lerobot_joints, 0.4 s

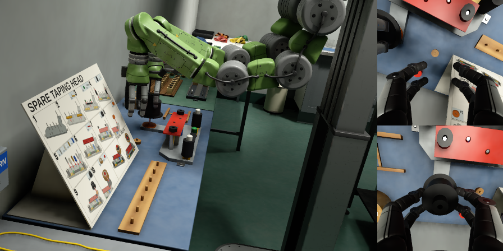R joints -24 20 40 52 122 146 48, 555 13 107, 0 0 -100, -13 99 0, 57, tips 19 -37 146, 18 37 146, -18 35 146, -18 -36 146. L joints -2 14 46 57 110 159 44, 574 183 128, 0 -1 -100, -38 93 0, 51, tips 19 33 147, 18 -34 147, -18 -33 147, -18 33 147. Torso joints 767. Base. Camera 321 1301 525, 6 -93 -35, -99 -12 13
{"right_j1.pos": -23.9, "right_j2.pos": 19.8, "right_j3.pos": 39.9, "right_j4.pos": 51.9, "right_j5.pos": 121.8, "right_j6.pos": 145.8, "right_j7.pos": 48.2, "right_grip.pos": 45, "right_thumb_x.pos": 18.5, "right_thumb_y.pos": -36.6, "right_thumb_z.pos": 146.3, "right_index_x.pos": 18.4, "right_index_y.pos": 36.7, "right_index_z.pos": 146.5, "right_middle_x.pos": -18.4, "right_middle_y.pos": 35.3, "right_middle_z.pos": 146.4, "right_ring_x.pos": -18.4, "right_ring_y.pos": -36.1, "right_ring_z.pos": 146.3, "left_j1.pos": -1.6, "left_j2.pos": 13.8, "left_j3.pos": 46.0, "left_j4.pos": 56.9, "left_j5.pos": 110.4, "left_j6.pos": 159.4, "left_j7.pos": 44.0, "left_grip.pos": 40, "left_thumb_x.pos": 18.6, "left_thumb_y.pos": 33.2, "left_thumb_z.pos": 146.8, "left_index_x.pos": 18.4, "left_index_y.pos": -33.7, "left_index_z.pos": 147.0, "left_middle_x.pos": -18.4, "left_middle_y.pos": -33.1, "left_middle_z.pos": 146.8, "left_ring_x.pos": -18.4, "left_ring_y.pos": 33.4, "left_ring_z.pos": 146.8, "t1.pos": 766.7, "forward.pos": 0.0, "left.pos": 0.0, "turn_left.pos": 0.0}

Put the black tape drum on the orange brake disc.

{"right_j1.pos": -24.0, "right_j2.pos": 20.4, "right_j3.pos": 32.4, "right_j4.pos": 55.1, "right_j5.pos": 127.9, "right_j6.pos": 137.4, "right_j7.pos": 54.6, "right_grip.pos": 34, "right_thumb_x.pos": 18.3, "right_thumb_y.pos": -19.7, "right_thumb_z.pos": 142.4, "right_index_x.pos": 20.4, "right_index_y.pos": 10.7, "right_index_z.pos": 140.5, "right_middle_x.pos": -16.4, "right_middle_y.pos": 9.3, "right_middle_z.pos": 139.4, "right_ring_x.pos": -16.4, "right_ring_y.pos": -10.1, "right_ring_z.pos": 140.3, "left_j1.pos": -1.6, "left_j2.pos": 13.8, "left_j3.pos": 46.1, "left_j4.pos": 56.9, "left_j5.pos": 110.4, "left_j6.pos": 159.4, "left_j7.pos": 43.9, "left_grip.pos": 40, "left_thumb_x.pos": 18.6, "left_thumb_y.pos": 33.5, "left_thumb_z.pos": 146.8, "left_index_x.pos": 18.4, "left_index_y.pos": -33.7, "left_index_z.pos": 146.9, "left_middle_x.pos": -18.4, "left_middle_y.pos": -33.3, "left_middle_z.pos": 146.8, "left_ring_x.pos": -18.4, "left_ring_y.pos": 33.6, "left_ring_z.pos": 146.8, "t1.pos": 766.8, "forward.pos": 0.2, "left.pos": -0.2, "turn_left.pos": 0.0}
